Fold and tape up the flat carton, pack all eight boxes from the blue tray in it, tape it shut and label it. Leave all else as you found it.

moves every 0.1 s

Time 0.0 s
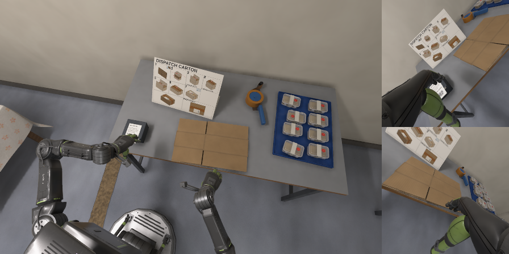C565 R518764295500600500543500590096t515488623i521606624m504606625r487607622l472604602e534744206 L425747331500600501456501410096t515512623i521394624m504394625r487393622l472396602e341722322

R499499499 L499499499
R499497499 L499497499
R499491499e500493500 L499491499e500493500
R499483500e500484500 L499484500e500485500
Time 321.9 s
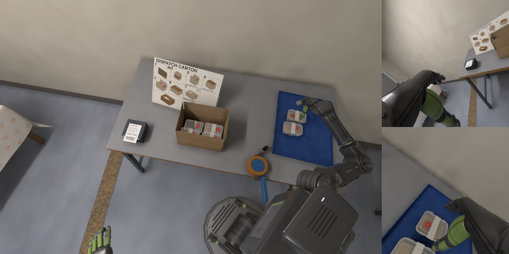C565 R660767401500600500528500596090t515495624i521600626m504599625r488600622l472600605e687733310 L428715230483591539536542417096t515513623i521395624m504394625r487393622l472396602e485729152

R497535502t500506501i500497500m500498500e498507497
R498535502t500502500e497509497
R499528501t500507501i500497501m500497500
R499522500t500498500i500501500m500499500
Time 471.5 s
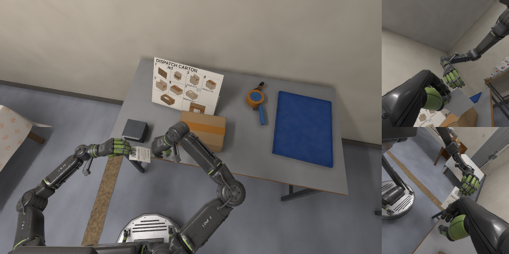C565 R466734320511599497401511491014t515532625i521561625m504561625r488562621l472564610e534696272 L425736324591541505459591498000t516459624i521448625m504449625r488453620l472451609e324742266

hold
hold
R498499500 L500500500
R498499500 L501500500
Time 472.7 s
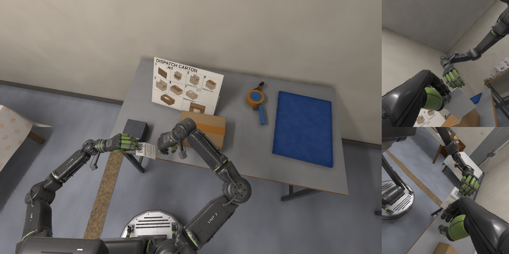C565 R475734326512599497401511495014t515532625i521561625m504561625r488562621l472564610e540696276 L435736332591541503459591499000t516459624i521448625m504449625r488453620l472451609e332742275

R503501502 B537466479
B541461476
B544457474
B547455472
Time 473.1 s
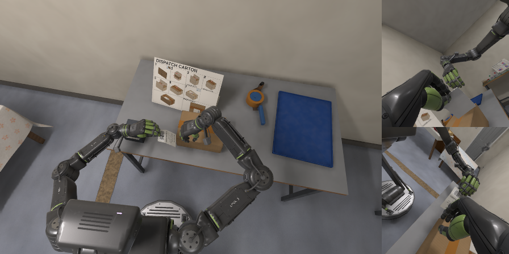C565 R501734342511599496401511502014t515532625i521561625m504561625r488562621l472564610e561696285 L461737350591541496459591502000t516459624i521448625m504449625r488453620l472451609e353742299

B549454471
B548454471
B546455473
B543459474
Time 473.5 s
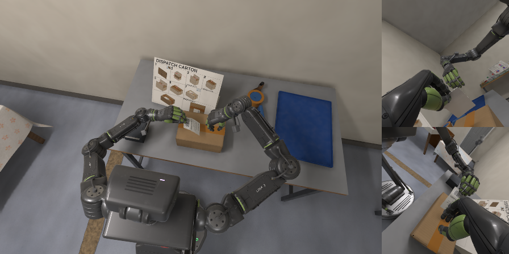C565 R532734356511599495401511511014t515532625i521561625m504561625r488562621l472564610e586696295 L493737368590542488459591506000t516459624i521448625m504449625r488453620l472451609e380742326

B540463476
B535467480
L497498498500500500500 B529473484
B521480487
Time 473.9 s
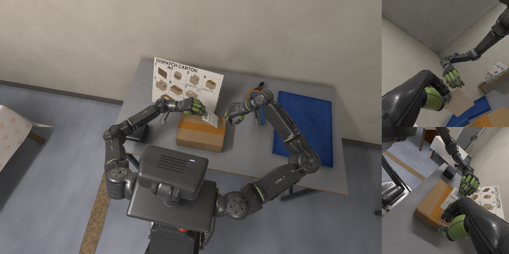C565 R554734364510599495402511516014t515532625i521561625m504561625r488562621l472564610e606696300 L515737378589542482459591508000t516459624i521448625m504449625r488453620l472451609e401742345

L497498498 B514487491
hold
hold
hold
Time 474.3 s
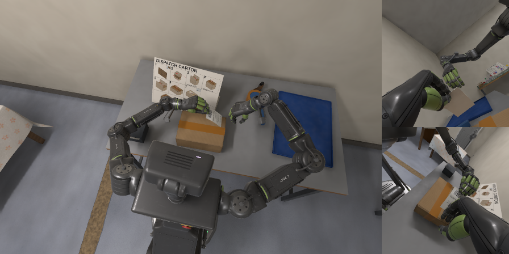C565 R556734365510599495402511517014t515532625i521561625m504561625r488562621l472564610e610696301 L518736379589542482459591509000t516459624i521448625m504449625r488453620l472451609e406742349

hold
hold
Lm500506497
hold
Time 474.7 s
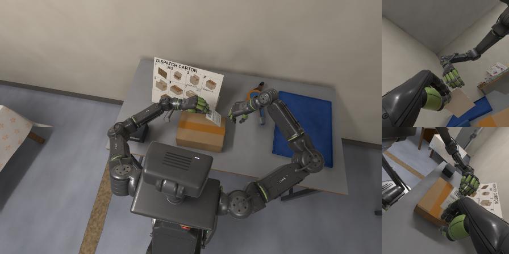C565 R557734365510599494402511517014t515532625i521561625m504561625r488562621l472564610e610696301 L518737380589542482459591508000t516459624i521448625m504449625r488453620l472451609e406742349

hold
hold
hold
R488510507 L497511503503502500500
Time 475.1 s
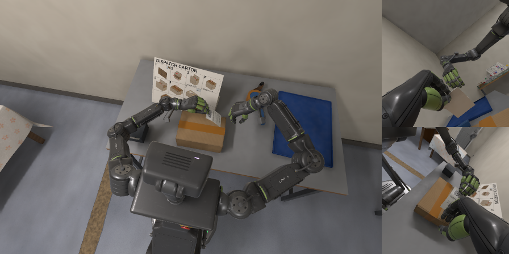C565 R556734365510599495402511518014t515532625i521561625m504561625r488562621l472564610e610696301 L518737380589542482459591509000t516459624i521448625m504449625r488453620l472451609e406742349

R478521514 L496523508506503501500
R474524515 L494526509506503502500
R475520513 L491521507505503503500
R476516509 L489516503503502504500
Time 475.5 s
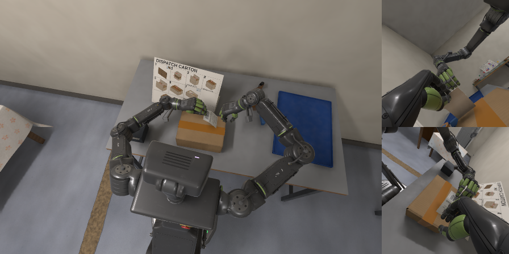C565 R546745372510599494402511517014t515532625i521561625m504561625r488562621l472564610e605700310 L515748384587546481457588518000t516459624i521448625m504449625r488453620l472451609e409743349

R476513506 L487512501502501505500
R476513505e488503515 L487511501502500507500
R476514505e488503514 L488511501502500508500
R475516505e488506513 L491511501502500512500
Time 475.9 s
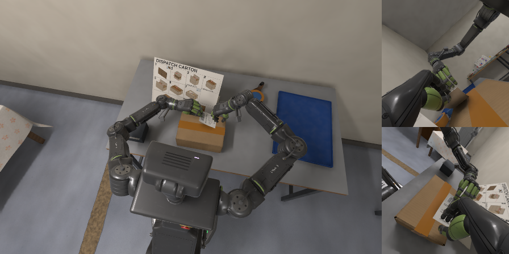C565 R535751375511599494402511517014t515532625i521561625m504561625r488562621l472564610e600701316 L510754384581556482447582521000t516459624i521448625m504449625r488453620l472451609e406741349

R476518505e487509514 L494511500502500514500
R482518504e489510511 L496506500502500510500
R488520502e492508508 L498503499501500505500
R492521500 Lt500491497
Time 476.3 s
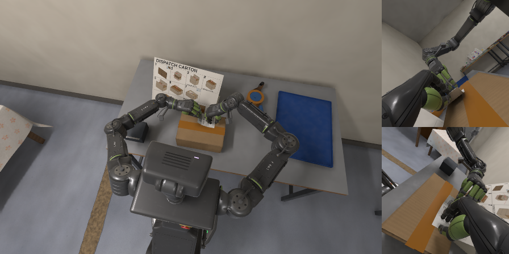C565 R528760377511599494402511517014t515532625i521561625m504561625r488562621l472564610e596705320 L508757385573566484437575523000t516459624i521448625m504449625r488453620l472451609e404737351

R495517499
R497510499
hold
hold
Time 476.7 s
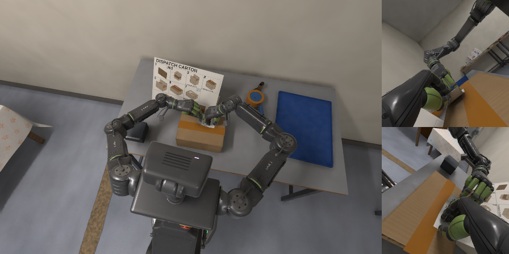C565 R527764377510599494402511517014t515532625i521561625m504561625r488562621l472564610e595707321 L509757385573566484437575523000t515459624i521448625m504449625r488453620l472451609e404737351

hold
hold
hold
R501498498 L500499498
hold
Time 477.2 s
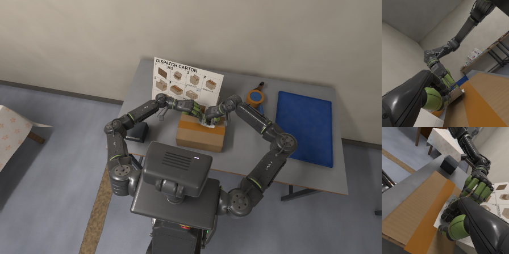C565 R527764377510599495402511518014t515532625i521561625m504561625r488562621l472564610e595707321 L509757385573566484437575522000t515459624i521448625m504449625r488453620l472451609e404737351

hold
hold
R499500499
R500502499
R500504498
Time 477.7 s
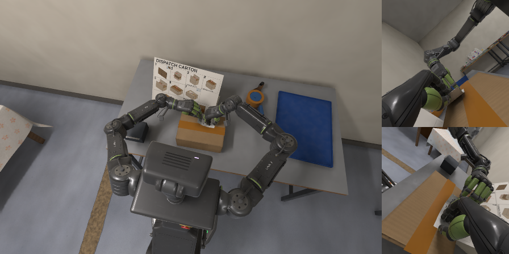C565 R527764377510599495402511517014t515532625i521561625m504561625r488562621l472564610e595707321 L509757385573566484437575522000t515459624i521448625m504449625r488453620l472451609e404737351

R501504498
R501505498
R501505499
R501505499i500501501
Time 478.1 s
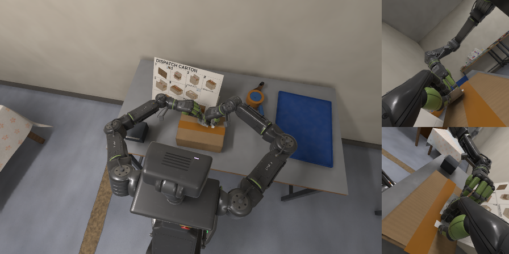C565 R527765377510599495402511518013t515532625i521560625m504561624r488562621l472564610e595708321 L508757384573566484437575523000t515459624i521448625m504449625r488453620l472451609e404737351

Ri500502501m500501501
R502505498
hold
Ri500504502m500502502
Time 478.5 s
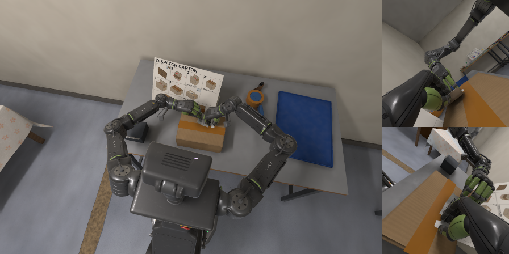C565 R527765377510599495402510517012t515532625i521559625m504560625r488562621l472564610e595708321 L508757384573566484437575523000t515459624i521448625m504449625r488453620l472451609e404737351

R502506498 L500501499502500507500
L500504499504500520500
Ri500505501m500503502 L500504499504500522500t500495499i500504499m500503498
Ri500506501 L499502500502500512500t501500500i500500501m500501500
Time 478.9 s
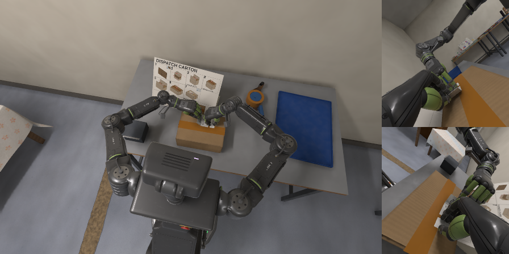C565 R527765377509599495402510518013t515532625i521559625m504560625r488562621l472564610e595708321 L508759384556582487422557526000t515460624i521448625m504449625r488453620l472451609e404728355

R502506498 Lt500502500i500498500m500498500r500498500l500498500
Rm500503501 Lt500504500i500495500m500496500r500495500l499496500
Ri500506501 Lt500509499i500490499m500490500r500488500l499486501
Rm500504502 Lt500511500i500490500m500489500
